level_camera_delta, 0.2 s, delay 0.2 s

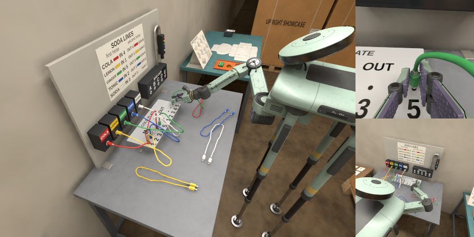R -35 818 1133, -83 45 34, 36 -4 93, 15. Base. Camera 915, -1 66 75, 100 1 0

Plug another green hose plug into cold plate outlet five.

R500511501500500500485 B500500500
